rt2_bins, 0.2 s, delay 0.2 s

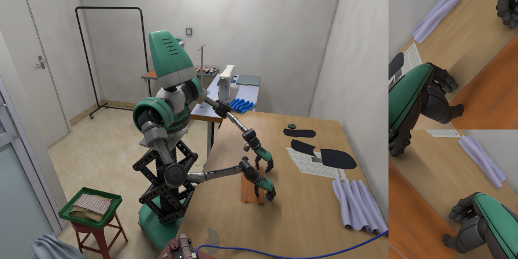R 597 -132 823, 1 1 -100, 91 41 1, 33, tips 15 23 125, 21 70 126, 4 70 125, -12 71 122, -28 73 110. L 565 71 824, 0 0 -100, -99 11 0, 32, tips 15 -24 125, 21 -70 126, 4 -70 125, -13 -71 122, -27 -72 109. Base. Camera 613 -1075 1731, -33 80 -51, 93 38 -1

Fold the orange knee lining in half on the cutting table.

0 128 128 127 128 128 128 168 128 128 128 128 128 128 128 128 128 128 128 128 128 128 128 129 128 126 128 128 128 171 128 128 128 128 128 128 128 128 128 128 128 128 128 128 128 128 128 128
